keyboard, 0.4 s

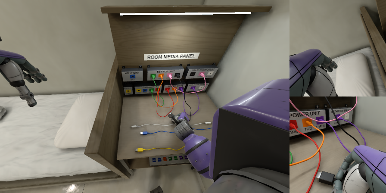R 204 579 357, -27 85 45, 81 -5 58, 0, tips 18 37 106, 20 53 107, 6 44 67, -10 40 60. L -321 189 216, 0 100 0, 45 0 -89, 96, tips 15 12 123, 21 -106 124, 4 -106 125, -13 -107 122. Base. Head -27 46. Camera 1376, 0 72 70, 100 0 0

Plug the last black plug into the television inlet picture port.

R> r2 thumb 0 2 0 index -1 -1 1 middle 0 1 -3 ring 0 2 -3
